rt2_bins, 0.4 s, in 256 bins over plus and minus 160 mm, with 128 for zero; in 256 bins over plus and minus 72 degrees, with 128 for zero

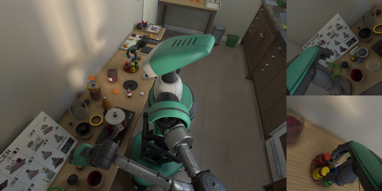R 282 -563 165, 0 0 -100, 88 -47 0, 40, tips 15 19 125, 24 74 125, 6 74 126, -10 40 66, -21 39 59. L 345 391 355, 0 0 -100, -94 34 0, 96, tips 15 12 123, 21 -106 124, 4 -106 125, -13 -107 122, -28 -104 102. Base. Camera 164 607 996, 0 -66 -75, -100 -6 6

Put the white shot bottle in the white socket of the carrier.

0 127 161 125 128 128 156 148 128 128 128 128 128 128 128 128 128 128 128 128 128 128 128 128 128 128 128 128 128 0 128 128 128 128 128 128 128 128 128 128 128 128 128 128 128 128 128 128
